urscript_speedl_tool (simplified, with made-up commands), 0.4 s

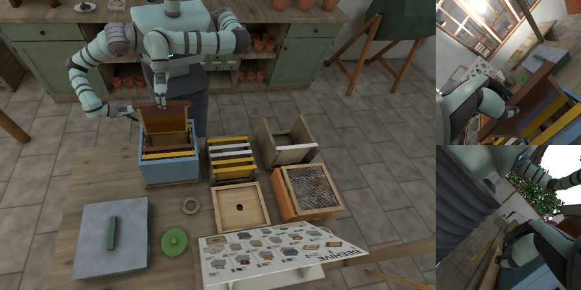R -317 817 704, 46 88 12, 85 -48 22, 30, tips 12 17 105, 18 60 105, 4 60 106. L -158 573 569, 0 100 0, -17 0 99, 15, tips 13 -27 104, 18 -54 105, 4 -54 105. Base. Camera 985, 7 82 57, 100 -8 0

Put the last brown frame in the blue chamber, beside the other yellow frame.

right: speedl(in_tool([0.000, 0.000, 0.000, 0.00, 0.00, 0.00]), a=5)
right: rq_move(158)
right: set_thumb([0.000, 0.000, 0.000])
right: set_index([0.000, 0.000, 0.000])
right: set_middle([0.000, 0.000, 0.000])
left: speedl(in_tool([-0.004, -0.003, 0.127, 0.00, 0.00, 0.04]), a=5)
left: rq_move(255)
left: set_thumb([0.000, 0.000, 0.000])
left: set_index([0.000, 0.000, 0.000])
left: set_middle([0.000, 0.000, 0.000])
set_base([0.000, 0.000, 0.000])
